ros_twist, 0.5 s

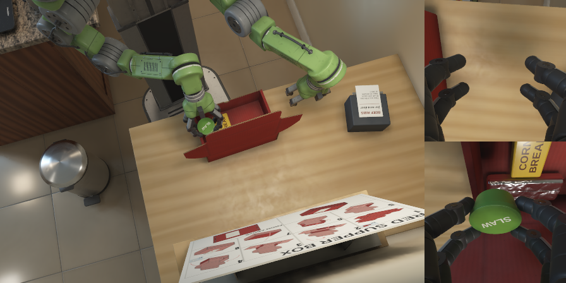R 403 -3 133, 36 -2 -93, 11 99 2, 43, tips 19 -29 147, 18 30 146, -18 26 146, -18 -26 146. L 441 332 130, -17 2 -99, 14 99 0, 65, tips 19 40 147, 18 -40 147, -18 -40 147, -18 40 147. Base. Camera 800 -71 1253, -29 5 -95, 42 91 -8

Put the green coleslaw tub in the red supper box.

right_twist: {linear: {x: -0.018, y: 0.246, z: -0.012}, angular: {x: -0.06, y: -0.09, z: -0.04}}
right_gripper: {position: 0.028}
right_thumb: {thumb_x: 0.000, thumb_y: 0.002, thumb_z: -0.002}
right_index: {index_x: 0.000, index_y: 0.000, index_z: 0.000}
right_middle: {middle_x: 0.000, middle_y: 0.004, middle_z: 0.003}
right_ring: {ring_x: 0.000, ring_y: 0.000, ring_z: 0.000}
left_twist: {linear: {x: 0.000, y: 0.001, z: -0.001}, angular: {x: 0.00, y: 0.00, z: 0.00}}
left_gripper: {position: 0.065}
left_thumb: {thumb_x: 0.000, thumb_y: 0.000, thumb_z: 0.000}
left_index: {index_x: 0.000, index_y: 0.000, index_z: 0.000}
left_middle: {middle_x: 0.000, middle_y: 0.000, middle_z: 0.000}
left_ring: {ring_x: 0.000, ring_y: 0.000, ring_z: 0.000}
cmd_vel: {linear: {x: 0.000, y: 0.000}, angular: {z: 0.000}}
